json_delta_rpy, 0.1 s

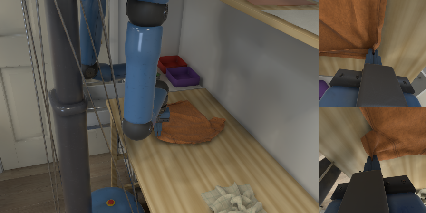R 258 -11 828, 3 0 -100, 92 -38 3, 4. L 329 235 807, 5 -1 -100, -98 21 -5, 4. Base. Camera -290 -1008 1665, 41 75 -52, 89 -44 7

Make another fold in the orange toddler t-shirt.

{"right": {"position": {"x": 8.5, "y": -0.1, "z": 8.0}, "rotation": {"roll": 0.6, "pitch": 0.6, "yaw": 0.9}, "grip": 0.00}, "left": {"position": {"x": 2.7, "y": 0.1, "z": 3.5}, "rotation": {"roll": 0.1, "pitch": 1.3, "yaw": 0.4}, "grip": 0.07}}
